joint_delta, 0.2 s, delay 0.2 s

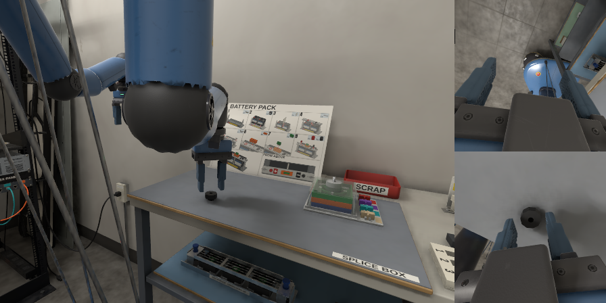R joints -15 -11 112 0 -100 -23, 356 -144 50, 0 0 -100, 61 -79 0, 44. L joints 11 26 88 0 -114 -11, 569 308 177, 0 0 -100, 0 -100 0, 94. Torso joints 801. Base. Camera -188 -376 261, 93 32 -20, 33 -94 3

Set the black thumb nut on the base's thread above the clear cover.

R500499463500539500500 B500500500
